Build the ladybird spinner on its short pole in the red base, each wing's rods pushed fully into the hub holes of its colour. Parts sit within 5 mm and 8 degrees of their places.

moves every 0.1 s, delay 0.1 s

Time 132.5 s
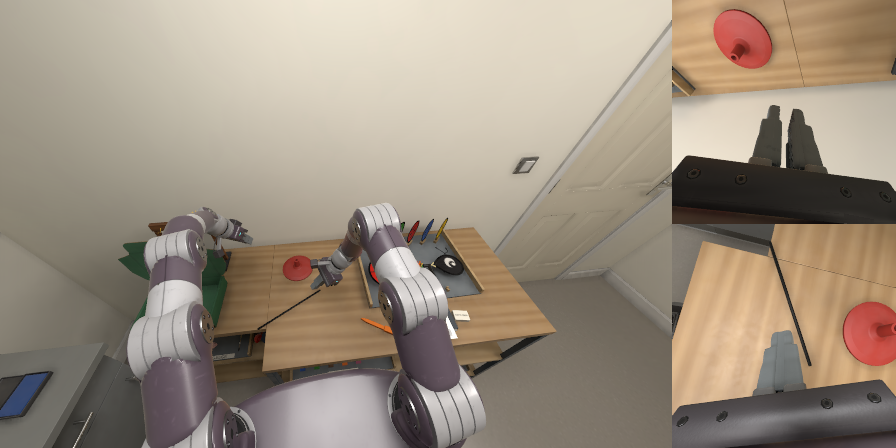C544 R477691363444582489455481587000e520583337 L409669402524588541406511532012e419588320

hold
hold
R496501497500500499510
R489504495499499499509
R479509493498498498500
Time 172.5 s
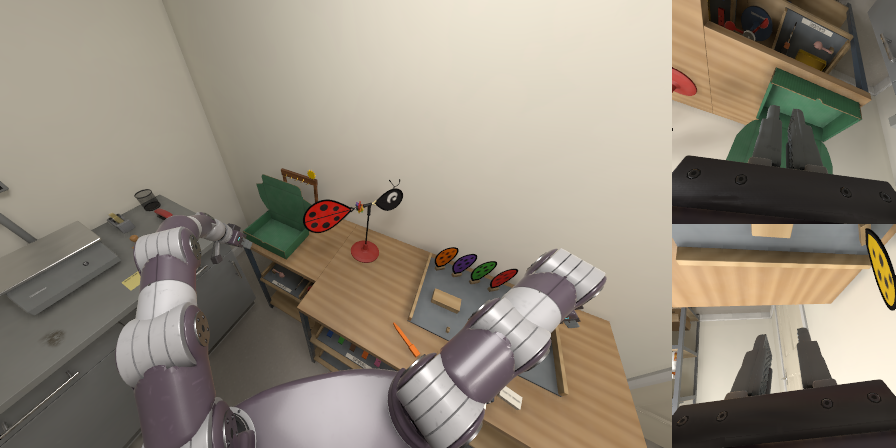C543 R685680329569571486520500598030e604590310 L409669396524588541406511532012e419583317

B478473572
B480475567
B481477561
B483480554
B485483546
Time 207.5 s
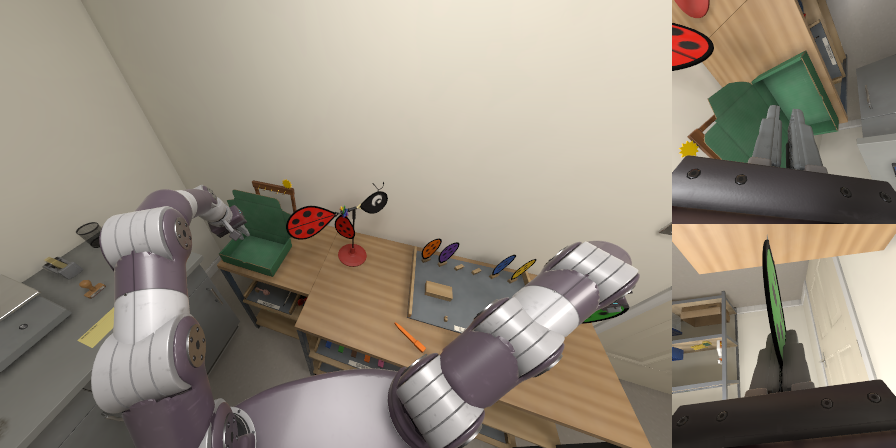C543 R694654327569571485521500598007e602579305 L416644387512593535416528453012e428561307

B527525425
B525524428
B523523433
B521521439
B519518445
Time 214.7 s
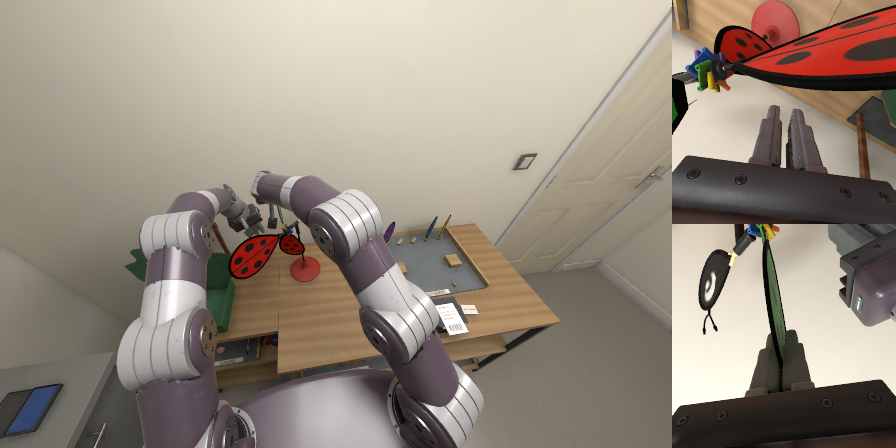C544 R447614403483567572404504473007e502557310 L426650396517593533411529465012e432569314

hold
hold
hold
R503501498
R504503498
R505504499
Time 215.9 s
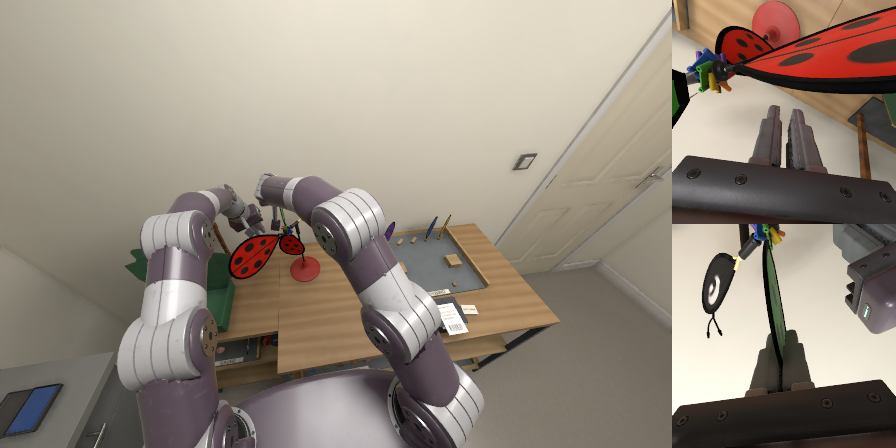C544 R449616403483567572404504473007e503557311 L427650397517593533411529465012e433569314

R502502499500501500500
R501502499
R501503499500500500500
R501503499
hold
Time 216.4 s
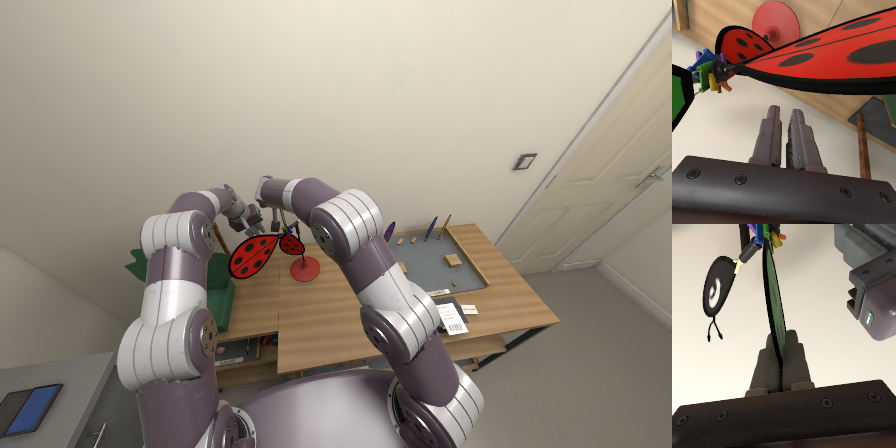C544 R449619403483567572404504474007e503557311 L427650397517593533411529465012e433569314

hold
hold
R501501499499500499500
R500503500499500498500
R499505501499500498500
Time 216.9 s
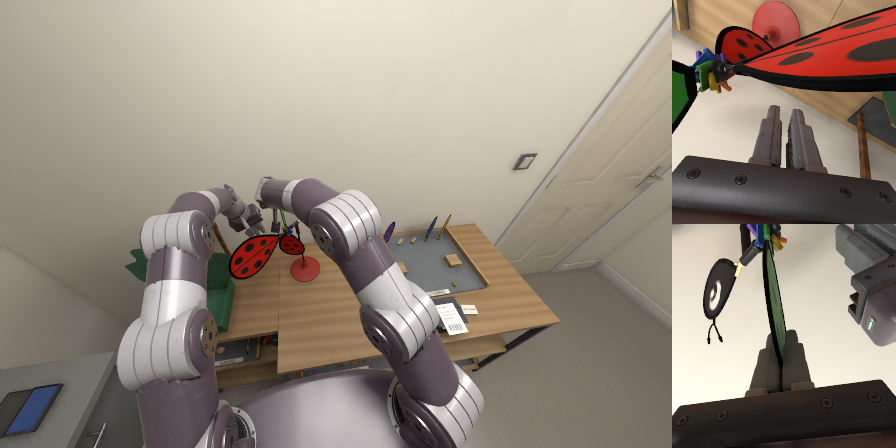C543 R449620403484568571404505474007e502558312 L427650397517593533411529465012e432569314

R500506501
R501507500
R503510499
R503512499
R503514500
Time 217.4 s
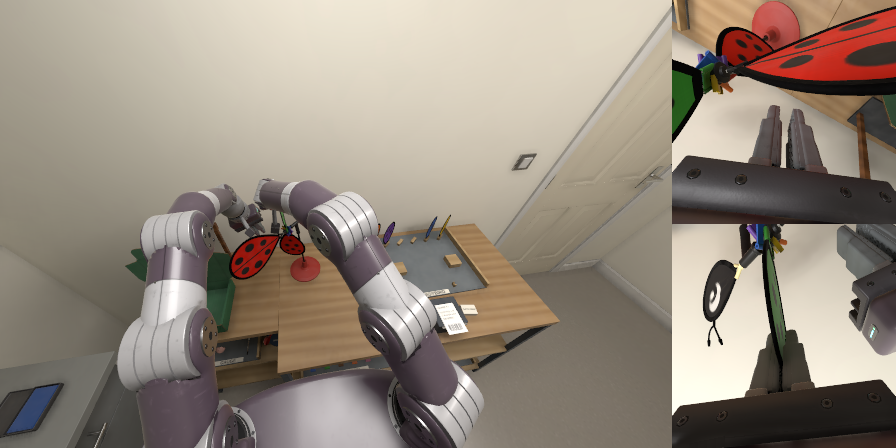C543 R448621404484567572404506474007e501559313 L427649397517593534411529465012e432570316

R503514501
R503513501
R503511501
R503508501
R503504500
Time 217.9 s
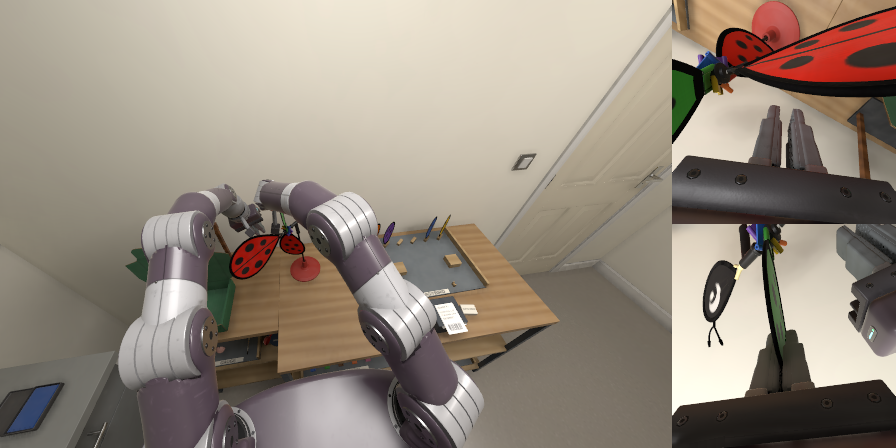C543 R448621405484567572404506474007e501560314 L427650397517593534411529465012e432570316

R503500500
R502497499
R502495499
R502495498 L501498498
hold
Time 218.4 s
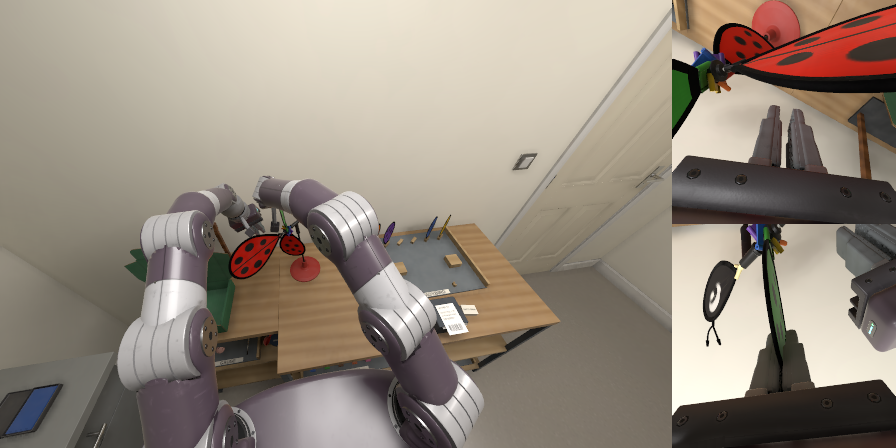C544 R448620404485569571404506474007e501559312 L427650396517593533411529465012e433569314

R501498498
hold
R501499499
hold
R504499497501500502500
R506499495504500504500
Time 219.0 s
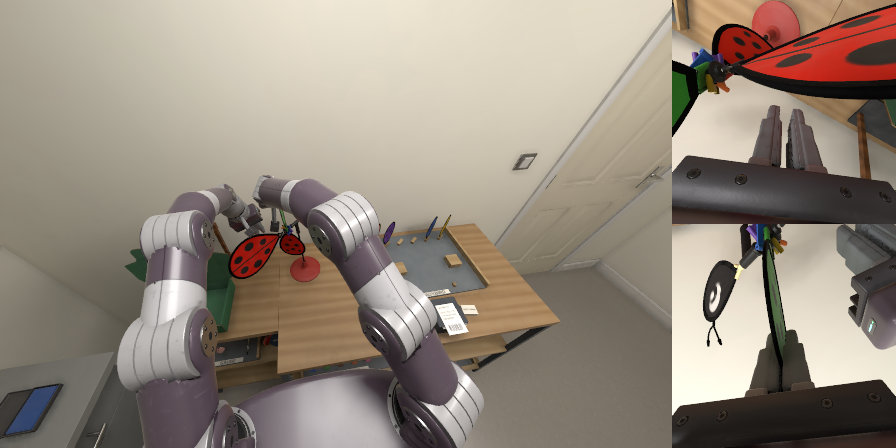C544 R449620403484568572404505474007e502558311 L427650396517593533411529465012e433569314

R511500492506499507500
R514501490508498509500
R514502488508498510500
R514503487508498510500
R516504487509498510500
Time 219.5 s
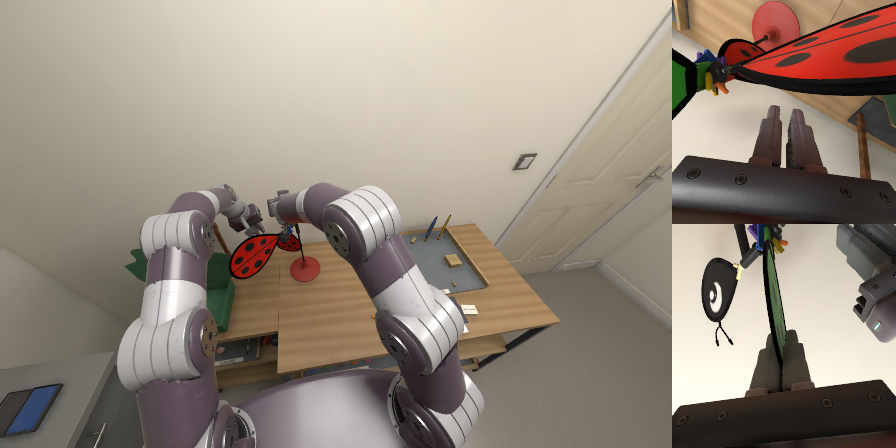C543 R455620399471553580405493471007e509553306 L427650397517593533411529465012e432569314

R517505487509498512500
R517507487510498513500
R518508487511498513500
R517510488510497513500e514524491 Le500500501
R515510489510497513500
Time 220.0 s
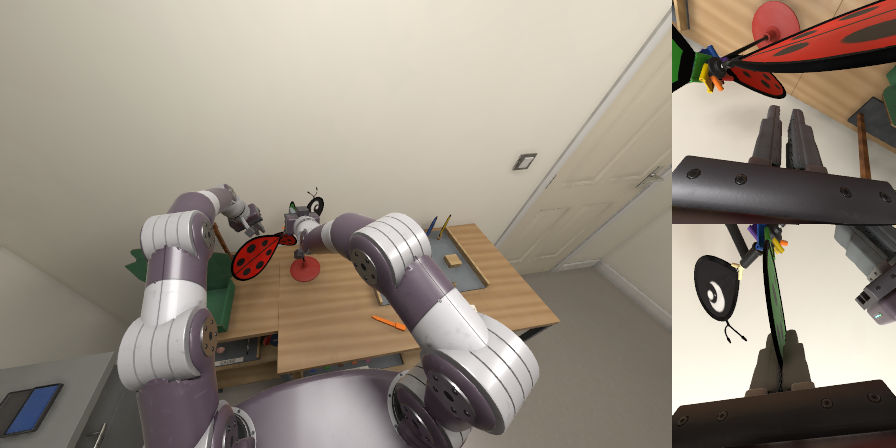C543 R463623393457528586410475464007e519562299 L426649397517593533411529465012e432569315

R515511489510497513500
R515513490510497513500
R514514491510498513500
R514515492510498513500
R513514493509498512500
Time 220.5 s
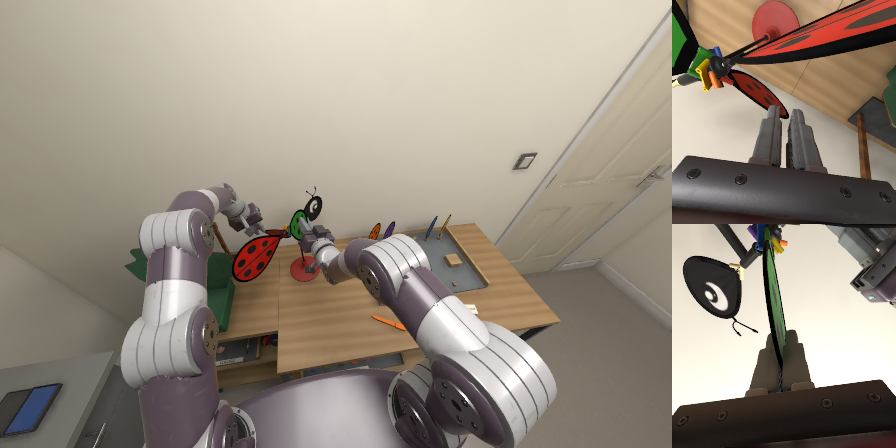C543 R471630388449498586421461453007e520574303 L426649397517593533411529465012e432569315

R511514494508498511500
R509511496506499508500
R506508496504499505523
R504504497502499503500
hold
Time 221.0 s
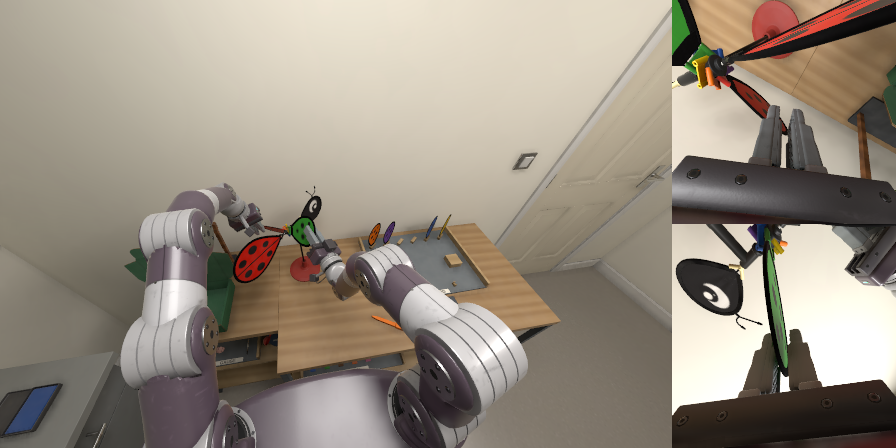C544 R475635386448481583429455446029e520584308 L426649397517593533411529465012e432569315

hold
hold
R503498497
R507496493
R515492486e506487497 Le500501502
R523488479e510480496 Le500501500
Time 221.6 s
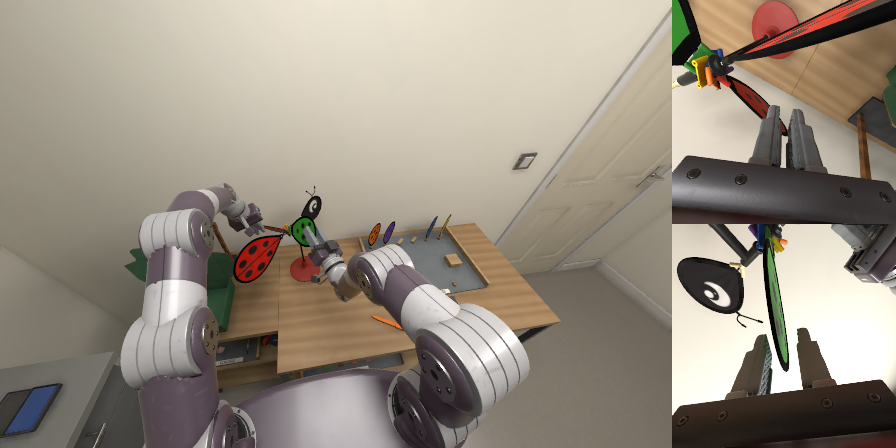C544 R477634385448481583429455446030e521584307 L427649397517593533411529465012e432569315

R534491479498504500500
R545498485494509501500e513482493 Le500503501
R552503489492513502500e513484496 Le500503501
R555507492491515502500e512485500 Le500503501
R556508492491516502500e513486503 Le500503500
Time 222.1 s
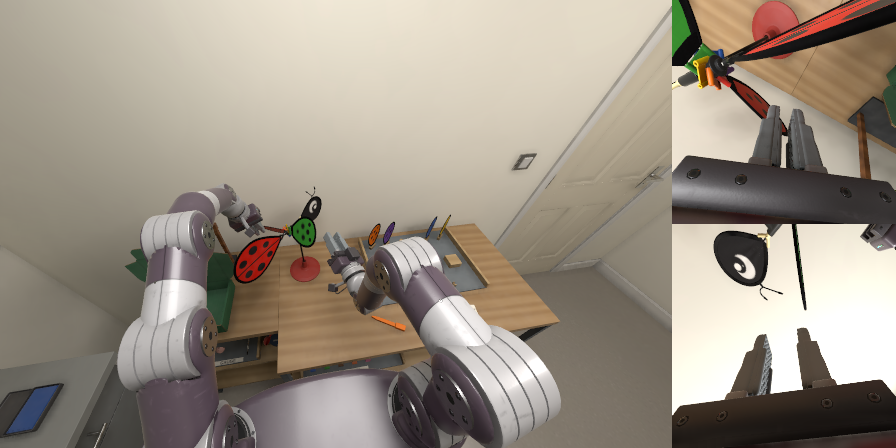C543 R496633376458488590424450458030e528574304 L426650397517593533411529465012e432570315

R557509491490516502500e514487505 Le500503500
R558509491490516502500e516488502 Le500503500
R558510491490516502500
R558510490490516502500
R557510489490516501500
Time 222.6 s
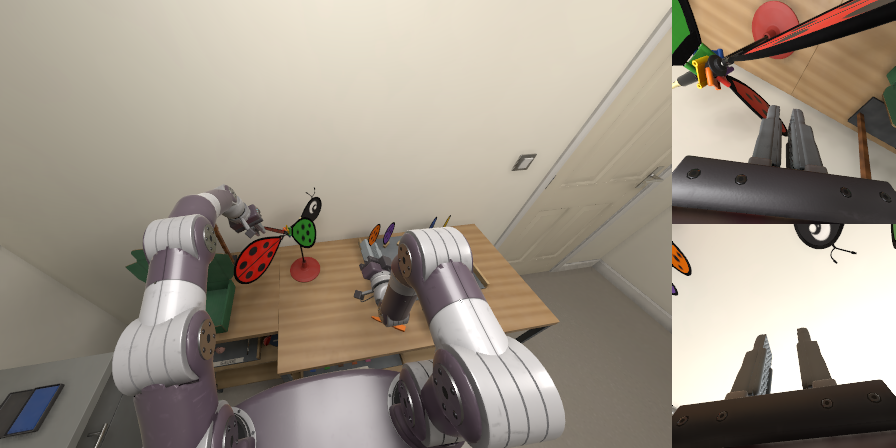C543 R527639372485505599418443491030e537567304 L426651397517593533411529465012e432572314

R557510489490516501500
R558510489490516502500
R558510489490517502500
R558510488490517501500
R557511487490516501500
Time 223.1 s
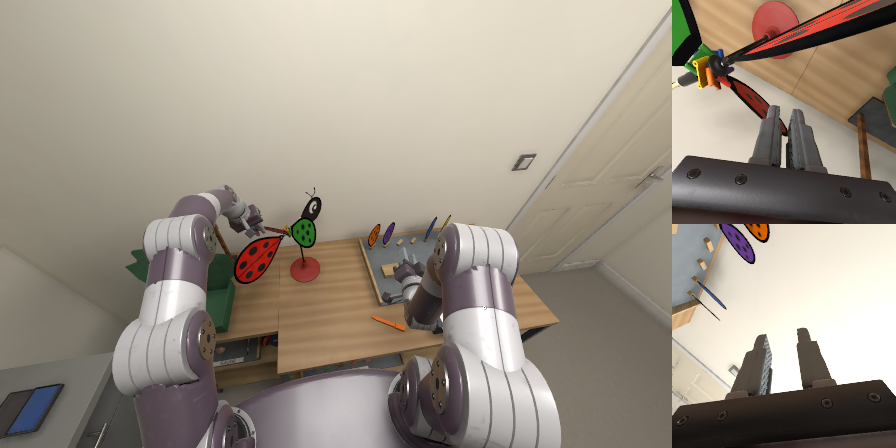C543 R558644367513523596422442525030e548562301 L426651397517593533411529465012e432572315

R557511487490516501500
R557510487490516502500
R557511486490516502500
R556511486490516501500
R556510486490516501500
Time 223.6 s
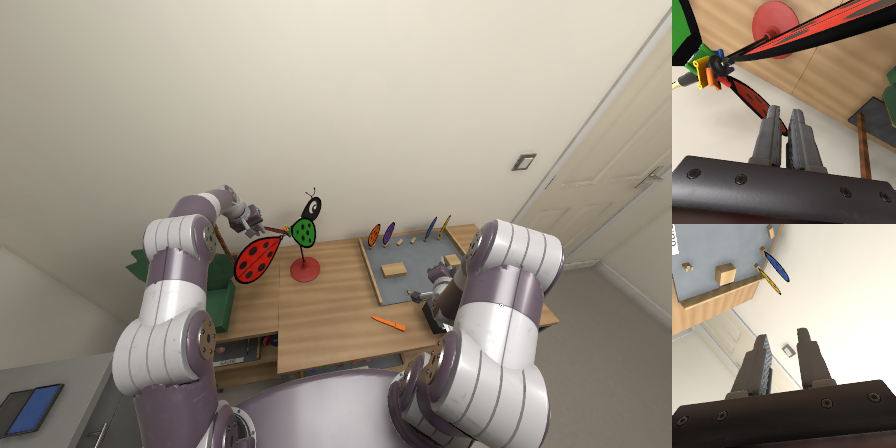C543 R591651360540542581437449558030e560560298 L426650397517593533411529465012e432572315

R555510485489516502500
R555511484489516502500
R555511484490516501500 L500496496
R555511484490516501500 L501493493
R554511484490516501500 L502488487
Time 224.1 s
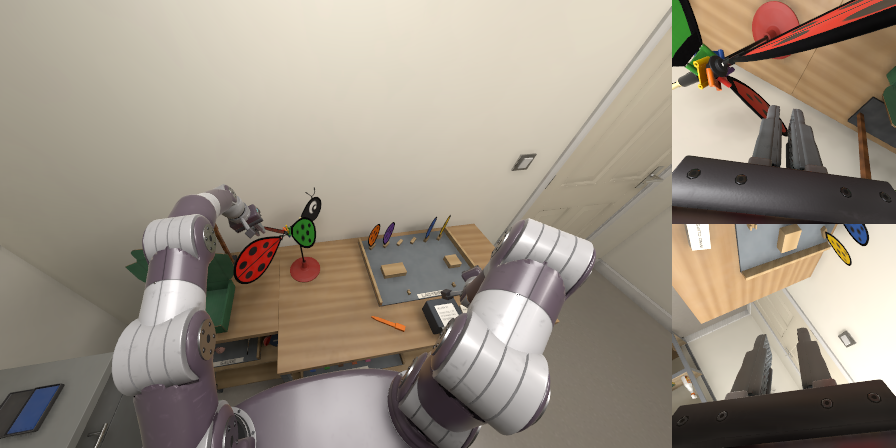C543 R621658353558557558458461582030e570561299 L426650396517593534411529465012e432570313

R553511483490516501500 L502483482
R553511483490516502500 L502479479
R552512483490515502500 L503478478
R551513483490515501500 L503479478
R551513482490515501500 L502479478
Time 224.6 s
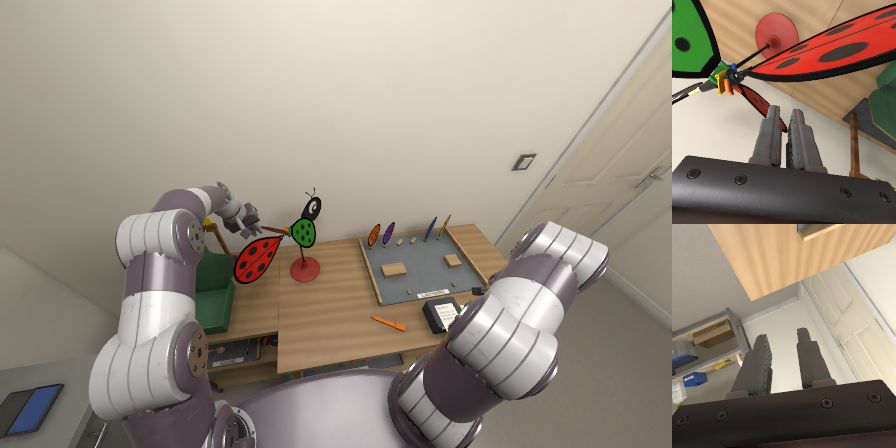C543 R648664346568566531481475595030e581566304 L428641388517593534411529465012e434561306

R550514482491515501500 L502479478
R549516482491515501500 L503478478
R545518482491514501500 L503478478
R538520482492513501500 L502479478
R526518484493511500500 L501482481
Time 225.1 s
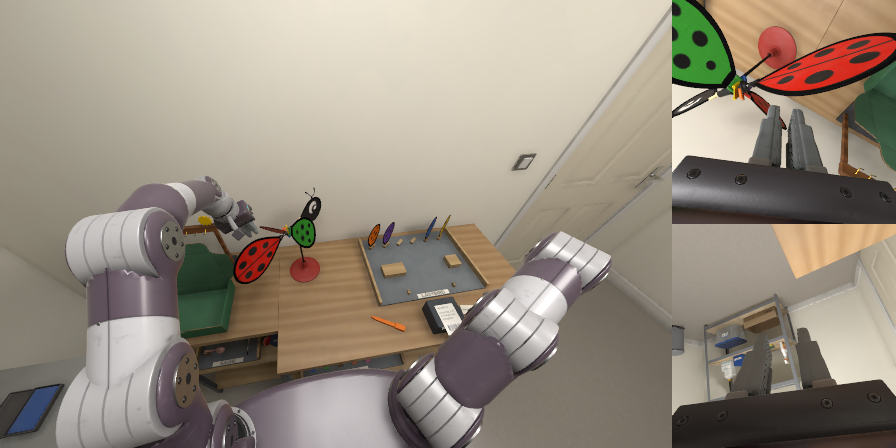C543 R677675336570571497511494599030e599583311 L430629375517593534411529465012e436549291

R513514488495507500500 L501487486
R504508493 L499492492
R500502497499501499500
hold
hold
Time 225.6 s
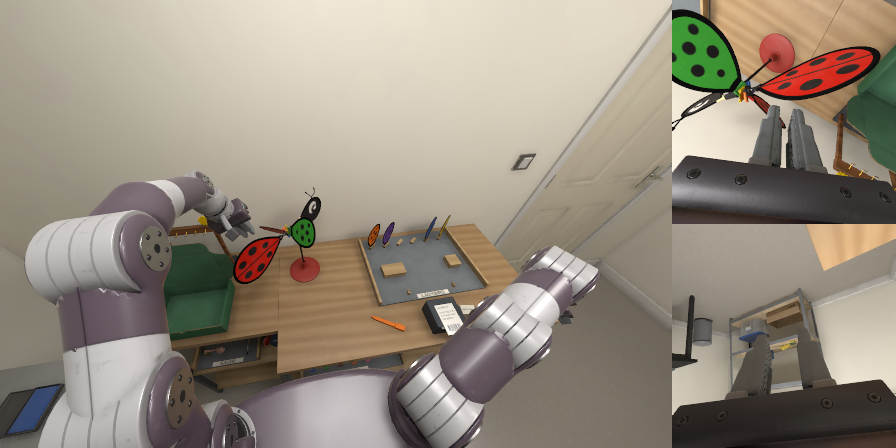C543 R682680332569571486520501598030e602590312 L430624371517593534411529465012e437547288

hold
hold
hold
R498499498 L498499498
L497500498
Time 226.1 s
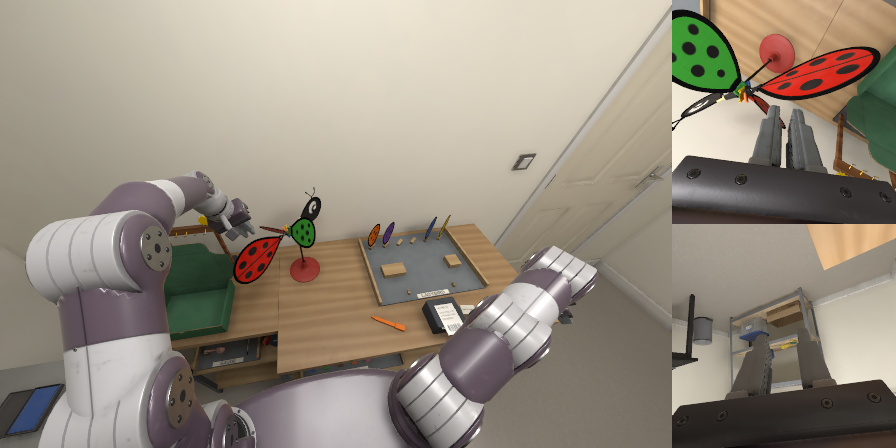C543 R682680332569571486520500598030e602590312 L430624371517593533411529465012e437547288

R498499499
hold
hold
hold
B497496505
B493490513
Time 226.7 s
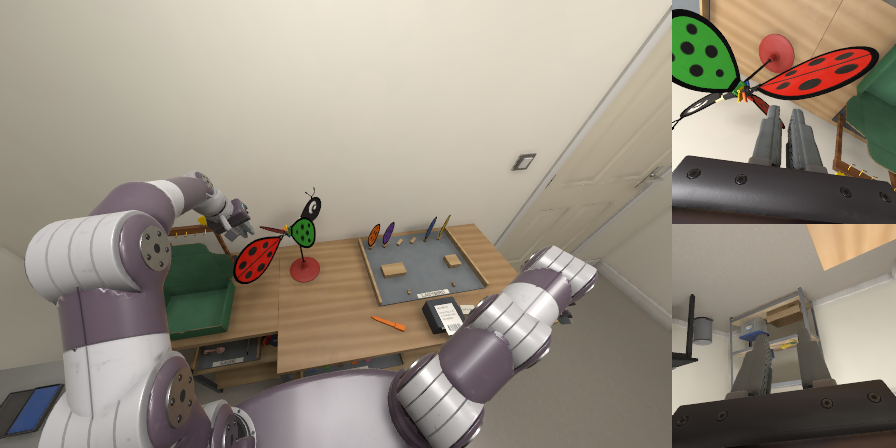C543 R682680332569571486520500598030e602590312 L430624370517593533411529465012e437547287

L501498498 B488484522
B484478531
B480471539
B476465546
B472460553
